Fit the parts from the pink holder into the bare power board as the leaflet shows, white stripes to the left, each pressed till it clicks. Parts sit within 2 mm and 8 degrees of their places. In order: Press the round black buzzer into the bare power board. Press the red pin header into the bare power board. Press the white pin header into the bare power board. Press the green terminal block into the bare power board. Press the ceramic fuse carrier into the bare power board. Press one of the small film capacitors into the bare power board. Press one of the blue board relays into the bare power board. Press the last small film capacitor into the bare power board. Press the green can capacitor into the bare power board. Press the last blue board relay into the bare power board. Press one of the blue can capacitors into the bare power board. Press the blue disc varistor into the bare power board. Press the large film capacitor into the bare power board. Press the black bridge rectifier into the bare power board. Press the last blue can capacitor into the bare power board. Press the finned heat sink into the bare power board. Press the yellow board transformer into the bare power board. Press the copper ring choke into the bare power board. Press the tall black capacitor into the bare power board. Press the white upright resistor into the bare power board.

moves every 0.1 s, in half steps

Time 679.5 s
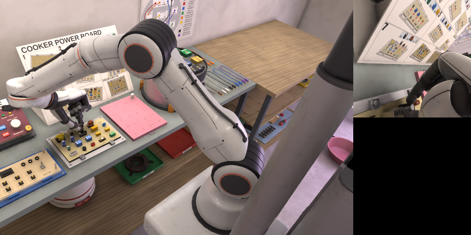C540 R434685448538592504507493600001t521551676i523583677m510564589r485561579l469559572e495569385

R506492502t504507498i501493498
R506490502t503506499i500495499
R504490500t501504499i500497499
R504490500t499502499i500499499
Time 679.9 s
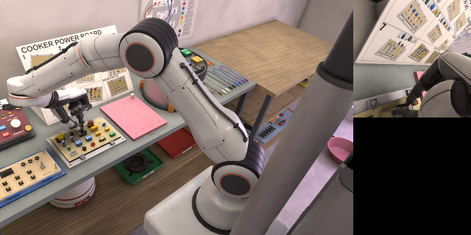C540 R435684448538592504507493600003t524549677i522584678m510564589r485561579l469559572e495568385

R502488501t498501500i500500499
R502482501t498500500i500501500
R504476501m499498517r500496514l501496513
R507468505500498500500t499503499m499498514r500496512l501497511
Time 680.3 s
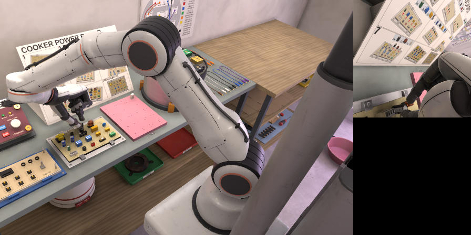C540 R435680448538592504506493600003t522549677i523585678m509561598r486557587l469556579e496567385

R511468511500496500500i500499500m499499509r500499508l501499507
R522480526500490500500m500500499r500501499l501501499
R534492545499482502500t500499500i499501500m500500503r500500503l501500502
R548498565499476502500t500501500i499500500m500500502r500500501l500499501
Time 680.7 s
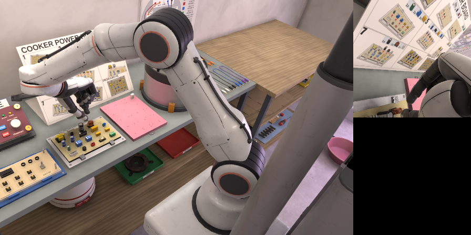C540 R440677456538592508496493600002t521550676i522585678m509561603r486557592l470556583e502562386

R559496577499470502500t500501500m500501500r500500499l500500499
R562498581500468500500t500501500i500499500m500501497
R565498584502468501500t500497501m500500502r500500503l501500502
R563498583501468503500m500500503r500500503l500500502
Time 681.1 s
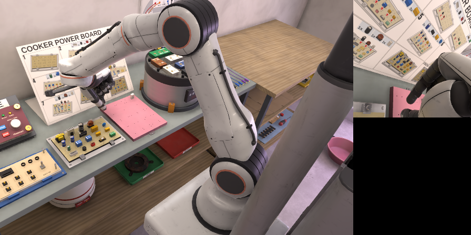C540 R453677475535592516473494596002t521550677i522585678m509562604r486557592l470556583e513555390

R567498585501468503500r500500503l500500502
R565498584501468503500t500499500m500500501
R563498583501468503500
R563496583501468503500
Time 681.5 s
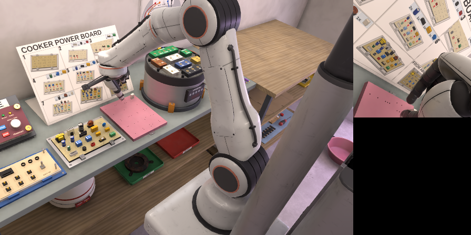C540 R466677493530593523450494587004t521548677i522585678m509562605r486557594l469556584e524552395

R560500578501470503500
R550510566501474503500
R541520551502480501500
R523520530502488501500
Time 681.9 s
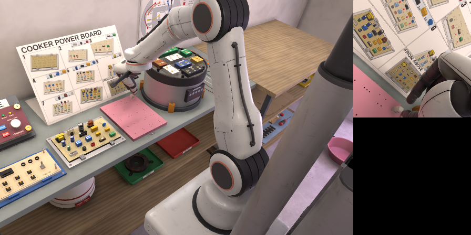C540 R476680507525593528436494577004t521548677i522585678m509562605r486557594l469556584e530553402

R510516512
hold
R500500500
hold
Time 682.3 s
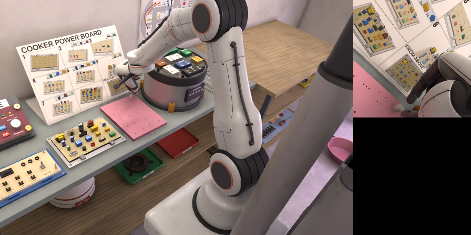C540 R476682508524593529435494576004t521548677i522585678m509562605r486557594l469556584e530554404

hold
hold
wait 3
R499502497500498500500
R499506497500496500500
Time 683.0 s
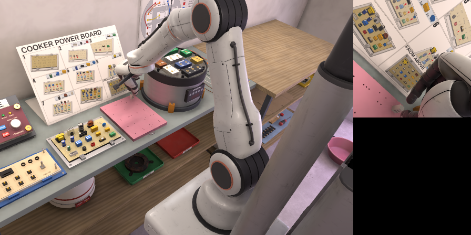C540 R476682508524593529435494576004t521548677i522585678m509562605r486557594l469556584e530554404

R499512497
R501516498
R501514498
R503508499
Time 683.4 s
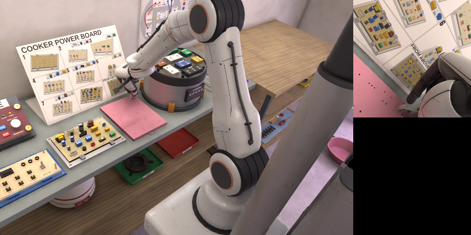C540 R475686508524593529434494575004t521548677i522585678m509562605r486557594l469556584e529555406

hold
hold
R500498500
Rt500503500i500499501
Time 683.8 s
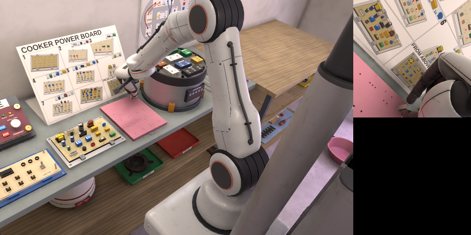C540 R476686508524593529434494575004t521548677i522585678m509562605r486557594l469556584e529555406

Rt500506500i500497501
Ri501495500
Rt500505500i501493500
Rt500501499i500498499
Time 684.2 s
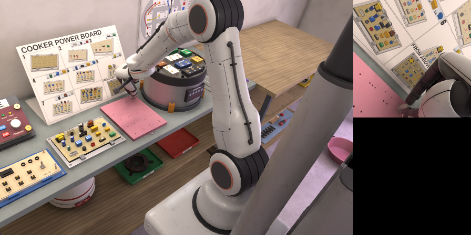C540 R475686508524593529434494575000t521553677i523581679m509562605r486557594l469556584e529555406

Rt501507497i501493497m500500499r500500499l501500499
Rt501513495i502488495m500499495r500500496l501501496
Rt502517494i503484494
Rm500500495r500500496l501501496
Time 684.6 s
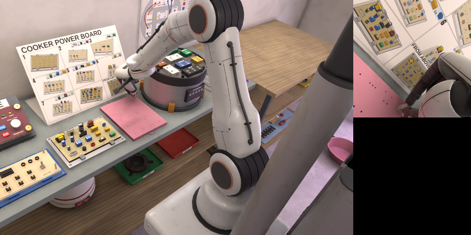C540 R476686508524593529434494575000t522554676i523580678m509561601r486557590l470557581e529555406

Rt501515495m500500495r500500496l501501497
Rr500501496l501501497
Rm500500496r500501496l500501497
Rm500500496r500501496l500500497
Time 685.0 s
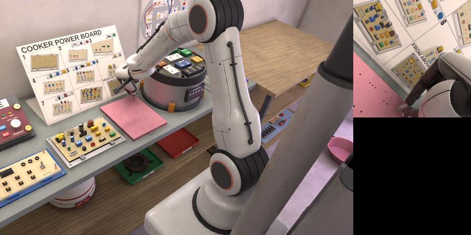C540 R475686508524593529434494575000t521554676i523580678m509562595r486558585l470558576e529555406

Rt502515495m500500496r500501496l500501497
R501488498m500500496r500501496l500501497
R501476496
R500458494i502485495m500501497r499502498l500501498
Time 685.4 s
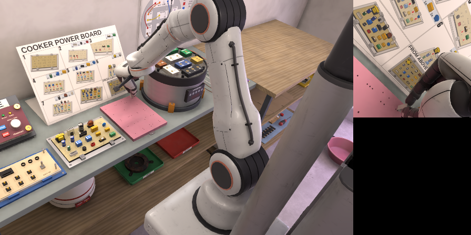C540 R475683507524593529434494575000t522554676i523580678m509562591r486559581l469559573e529554405

R496446488
R486450469m500502498r499502499
R476466450502500501500
R465484434
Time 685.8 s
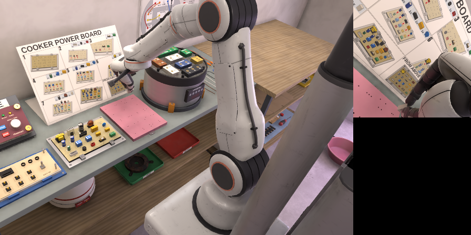C540 R471674500523592530434492574000t522554676i523580678m509564589r485561580l469560572e532550397

R456494417501500503500
R453498410503500503500
R453500408503502503500
R453500408
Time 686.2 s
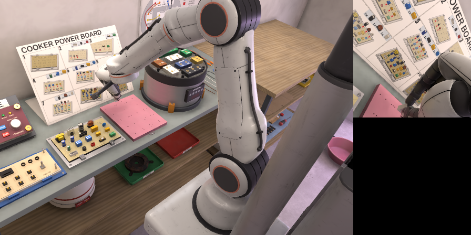C540 R460673480521592532435489575000t522554676i523580678m509564589r485561580l469560572e531547388

R453502410502500501500
R457500420501500503500
R465502429501500503500
R474508450
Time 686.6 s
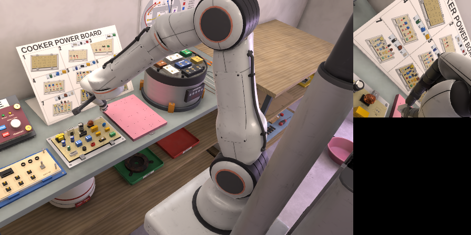C540 R451674463520592535435486574000t522554676i523580678m509564589r485561580l469560572e529546382

R484516468
R493530485
R500538496
R502532501
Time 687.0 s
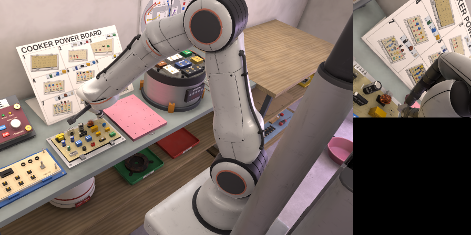C540 R450681460520592534435487575000t522554676i523580678m509564589r485561580l469560572e525548383

R502520501
R503508499
hold
hold
hold
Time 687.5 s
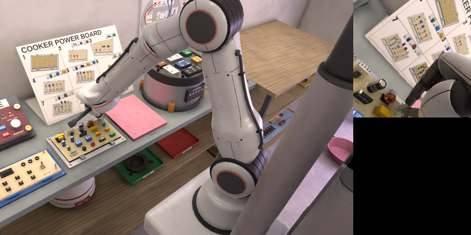C540 R450682460520592534435487575000t522554676i523580678m509564589r485561580l469560572e523549384

R502500501
R504500501
R504502501
R502502501
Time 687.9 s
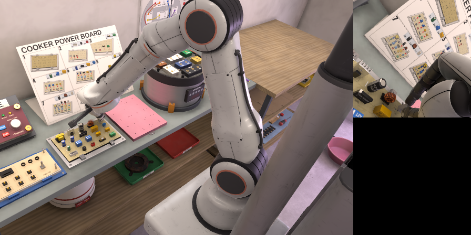C540 R450683461520592534435487575000t522554676i523580678m509564589r485561580l469560572e523549384

R502504501
R502504501
hold
R503502499
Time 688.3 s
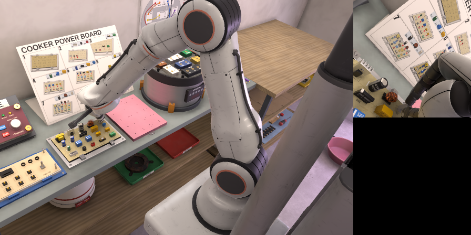C540 R450684461520592534435487575000t522554676i523580678m509564589r485561580l469560572e522549384

hold
hold
hold
R501502498
R501506498
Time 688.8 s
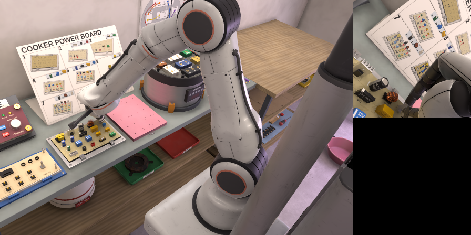C540 R450685461520592534435487575000t522554676i523580678m509564589r485561580l469560572e522549384

R500508500
R502510501
R503514499
R504516500
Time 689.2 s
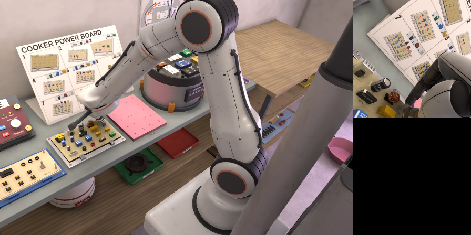C540 R449685461520592534435486575000t520555676i523580678m509564589r485561580l469560572e521550385

R504514500500500500500
hold
R504506500
R504498500
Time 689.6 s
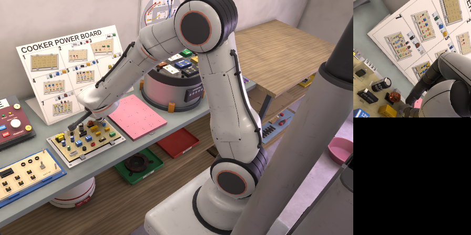C540 R449686460520592534435486575000t520555675i523580678m509564589r485561580l469560572e521550385

R504498501t505514496i503484494
hold
hold
hold
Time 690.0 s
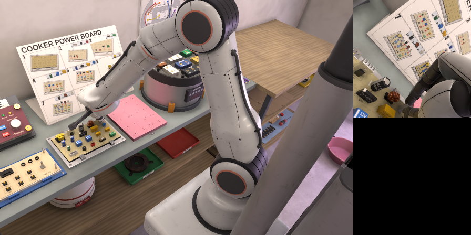C540 R450685461520592534435486575000t521554676i523580678m509564589r485561580l469560572e521550385

R503498499t503511497i501489496
R502496501t503508498i501491497
R502494501t503506499i501493498
R502492501t502504499i501495499
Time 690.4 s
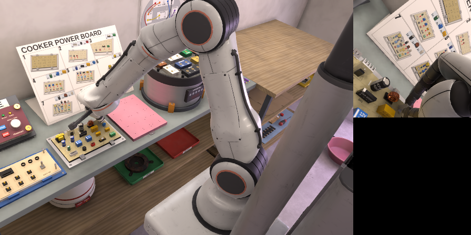C540 R450685461520592534435487575000t522554676i523580678m509564589r485561580l469560572e521550385

R503490499t500502499i500498499
R501488498t499501500i500501500
R501482498t499500500
R503472499
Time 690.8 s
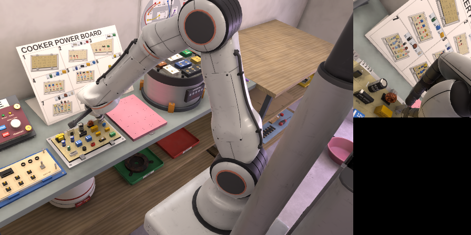C540 R450683460520592534435486575000t521554677i523580678m509564589r485561580l469560572e523549384

R508454496497500503500t500496500i499504500m500500503r500499502l500499502
R516436491494500504500t500497500i499502500m500495506r500500505l501497506
R530426481488500508500t500492500i499507500m500499507r500498505l500498504
R543432471481498512500t500497500i500502500m500497507r501496506l501498507
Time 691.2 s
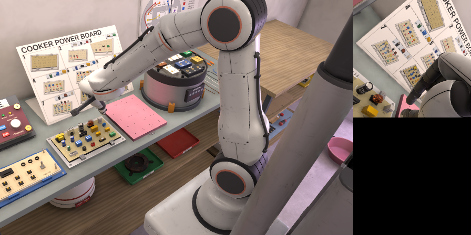C540 R453670458516594530435487575002t521549677i522584678m510561595r485560584l469557577e535544378

R549452465477498515500t500493500i499507500m499501510r500497506l500500504
R553472462475498516500t500495500r500498505l500501504
R548488464475500514500t500496500l501500502
R538494474481500510500t500496500i499504500m500501502r500500503l501500502
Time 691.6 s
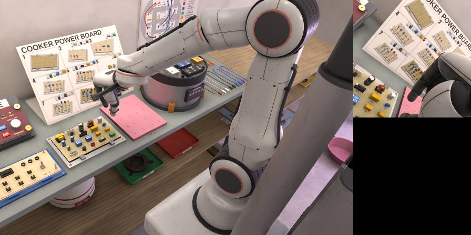C540 R462663450504599514435492576013t521542677i522591678m509562604r486556591l469557582e552540369

R530500477485500507500l501499501
R527502478486500508500t500498500i499501500m500500501r500501502l500499501
R523500483488498508500t500496500i500503500l500499501
R518500485490498505500i500503500
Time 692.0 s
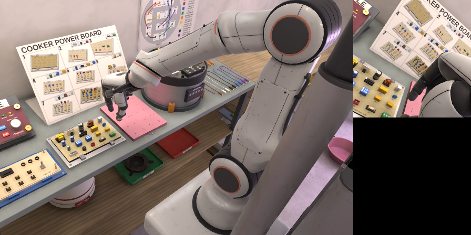C540 R468663445498600505435495576017t521539677i521593678m509562605r486557593l469556583e558540364

R509500493493500502500m499500500l501499501
Ri500502500
hold
Ri500501500
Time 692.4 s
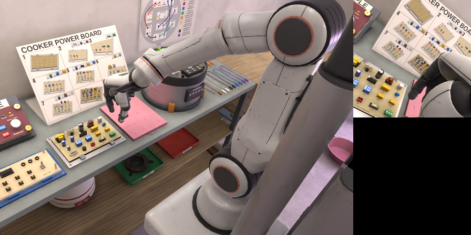C540 R469663444497600502435496576021t521537677i522596678m508562606r486557593l470555584e558540363

hold
hold
hold
hold
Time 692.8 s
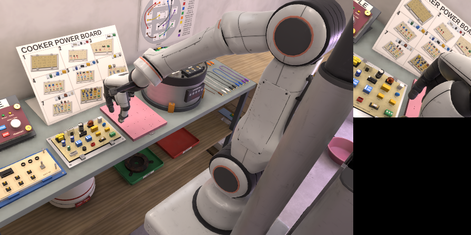C540 R469663444497600502435496576021t521537677i522596678m508562606r486557593l470555584e558540363

hold
hold
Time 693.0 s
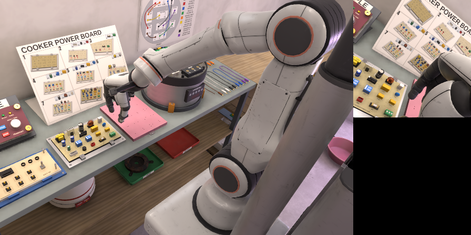C540 R469663444497600502435496576021t521537677i522596678m508562606r486557593l470555584e558540363

Ri501500500m499500500
hold
hold
hold
hold
Rm499500500
hold
hold
Ri500501500
Rm499500500
Ri500501500
Ri501500500
hold
Ri501500500m499500500
hold
hold
hold
hold
Rm499500500
Ri500501500
hold
hold
Ri501500500
Rm499499500
hold
Rm499500500
hold
hold
Rm499500500
hold
hold
hold
Rm499500500
Ri501500500
hold
Rm499500500
hold
Rm499500500
hold
hold
Rm499500500
hold
hold
Ri500500499m499500500
Ri501500500
hold
hold
hold
hold
hold
hold
Rr499500500
hold
hold
hold
hold
hold
hold
hold
hold
hold
hold
hold
hold
hold
hold
hold
hold
hold
hold
hold
hold
hold
hold
hold
hold
hold
hold
hold
hold
hold
hold
hold
hold
hold
Rr499500500
Rm499501500
hold
hold
hold
hold
hold
hold
hold
hold
hold
hold
hold
hold
Rr499500500
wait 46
done
